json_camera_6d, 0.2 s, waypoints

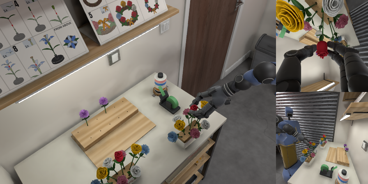R 280 85 1155, -68 50 54, -5 70 -71, 26, tips 0 -26 176, 15 24 177, -15 22 178. Base. Camera 1156, -6 -69 -72
{"arm": {"position": [0.280, 0.085, 1.155], "rotation": [0.734, 0.508, 0.451, -0.052, 0.704, -0.708], "gripper": 0.026, "thumb": [0.000, -0.026, 0.176], "index": [0.015, 0.024, 0.177], "middle": [-0.015, 0.022, 0.178]}, "base": [0.000, 0.000, 0.000]}

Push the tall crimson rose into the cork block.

{"arm": {"position": [0.280, 0.088, 1.157], "rotation": [0.736, 0.507, 0.449, -0.053, 0.704, -0.709], "gripper": 0.012, "thumb": [0.000, -0.022, 0.175], "index": [0.015, 0.022, 0.177], "middle": [-0.015, 0.020, 0.178]}, "base": [0.000, 0.000, 0.000]}
